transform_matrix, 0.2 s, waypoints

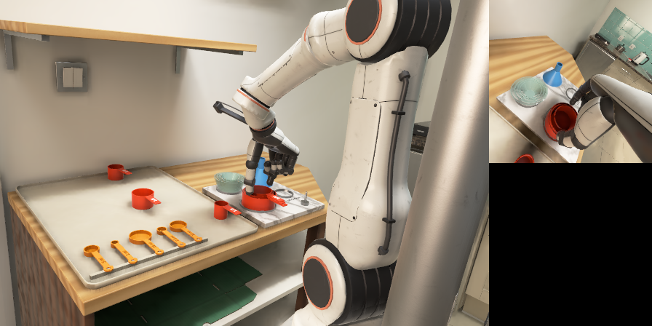R 467 -314 965, 10 -1 -99, 5 -100 1, 50, tips 21 17 177, 21 115 178, 9 62 105, -14 59 92, -31 56 84. Base. Camera -110 490 1328, 60 -75 -30, -76 -64 9
matrix: 0.993 0.052 0.102 0.467 0.053 -0.999 -0.006 -0.314 0.101 0.011 -0.995 0.965; gripper: 0.050; thumb: 0.021 0.017 0.177; index: 0.021 0.115 0.178; middle: 0.009 0.062 0.105; ring: -0.014 0.059 0.092; little: -0.031 0.056 0.084
base: 0.000 0.000 0.000

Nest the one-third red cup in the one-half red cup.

matrix: 0.993 0.052 0.102 0.467 0.053 -0.999 -0.006 -0.314 0.101 0.011 -0.995 0.969; ring: -0.014 0.058 0.093; little: -0.030 0.056 0.084
